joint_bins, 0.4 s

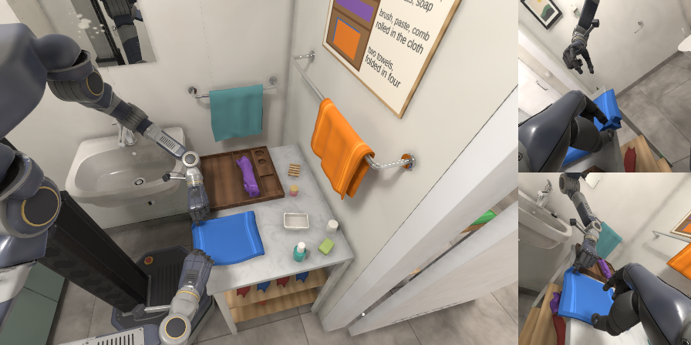R joints 107 53 -125 91 127 -59 -109, 314 -199 106, 16 49 -86, 27 81 51, 28, tips 15 17 124, 15 76 126, 6 44 74, -10 40 66, -21 39 59. L joints 72 34 -123 84 99 -43 -91, 307 3 27, 0 -37 -93, 0 93 -37, 0, tips 17 -38 124, 16 -56 125, 7 -45 63, -10 -43 56, -22 -42 51. Torso joints 699. Base. Camera 428 -530 850, 15 66 -74, 97 -23 -1

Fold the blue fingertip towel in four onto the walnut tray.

127 133 81 88 218 119 36 75 128 128 128 128 128 128 128 128 128 128 128 128 128 128 128 127 127 129 127 128 128 128 0 128 128 128 128 128 128 128 128 128 128 128 128 128 128 128 128 128 128 128
